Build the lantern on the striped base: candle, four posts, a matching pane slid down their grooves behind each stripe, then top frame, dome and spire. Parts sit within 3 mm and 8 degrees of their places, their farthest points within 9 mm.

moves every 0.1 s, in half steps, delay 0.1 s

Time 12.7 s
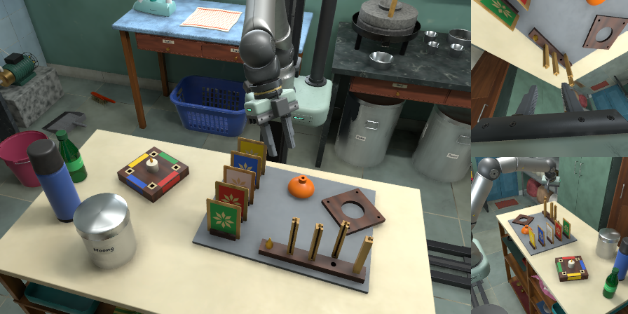C542 R529644415529587459581500558042e519582528

R580532453500466500500
R581548455500466500500
R574560458500468500500
R563574465499474498500
R553582471497478499500
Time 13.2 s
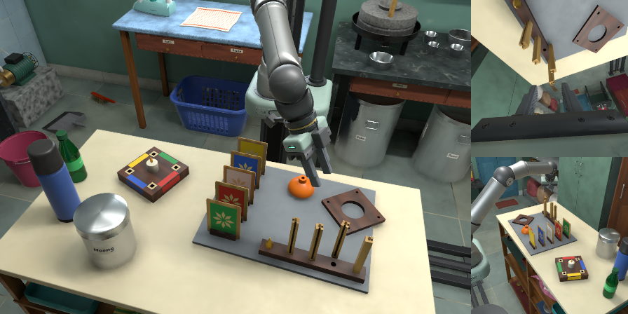C542 R551655402541587471558500581042e520596509

R541584479498482501500
R532580482500488500500
R520560490500494500500
R511536495500496500500
R504514498
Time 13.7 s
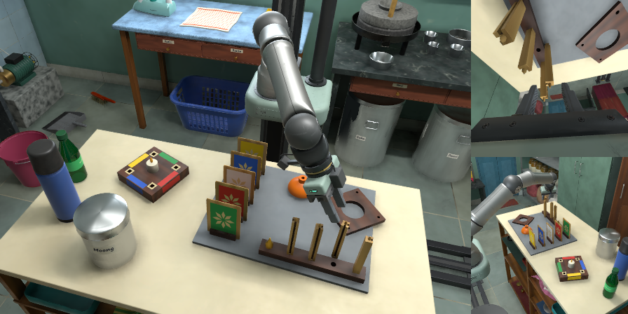C542 R562676396545586477546500589042e523609498

hold
R500500500
R500500500
R502504499
R506514498
R512526493
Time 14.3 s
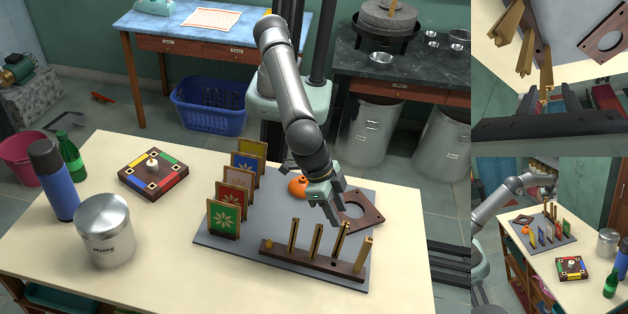C542 R563678396545586478545500589042e523610497

R520540490499502498500
R523548488
R520540492
R512526493
R506512498
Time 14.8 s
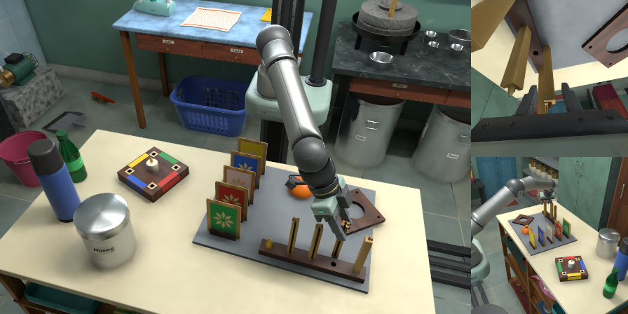C542 R568689394546586477545500589042e525615493

R502504499
hold
R500500500500500500460
R500500500500500500460
R500500500500500500473
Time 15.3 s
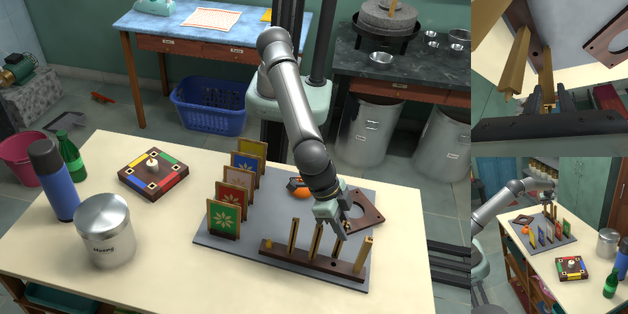C542 R568690393546586477546500589016e525616493

hold
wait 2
R500486500
R498466501
R490440506500504500500
R478422514500510500500
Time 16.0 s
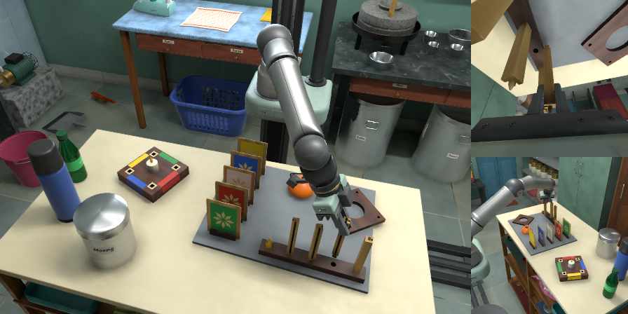C542 R568686393546586477546500589016e525615494

R457420527500518500500e490430550
R436430540500526500500e484418565
R425440549500532500500
R418448554500534500500
R416452554500536500500
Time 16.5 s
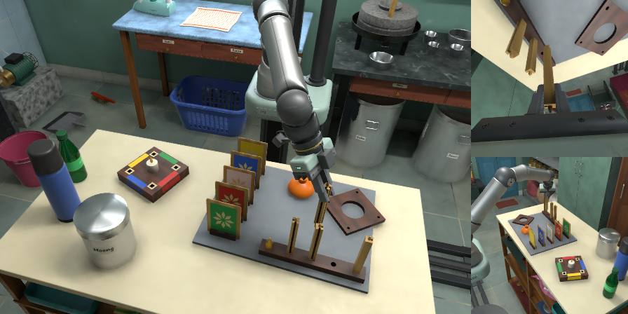C542 R552665403539586466565500576016e522596508

R415454555503536501500
R415458555503536501500
R415462555500536500500
R413464556500536500500
R413466556500538500500
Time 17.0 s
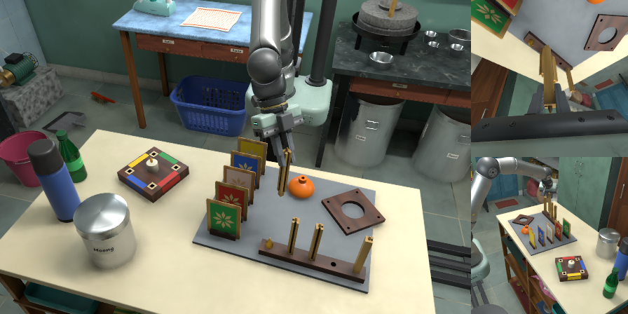C542 R529653419525586455587500549016e521580530

R413472556501538502500
R414476558503536501500
R414480558502536499500
R412484559500536500500
R412492559500536500500
